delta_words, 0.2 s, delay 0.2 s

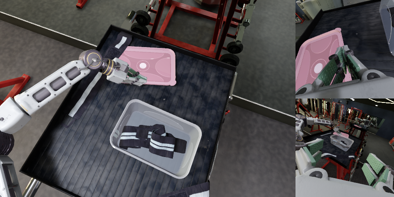R 73 421 -423, -2 29 96, 100 4 1, 112. L -15 724 379, 79 61 -4, -6 1 -100, 2. Camera 1956, 2 93 38, 100 -2 0

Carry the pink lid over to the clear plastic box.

R right 1 near 1 tipaway 0 L right 38 up 50 near 18 tipaway 0 close 2
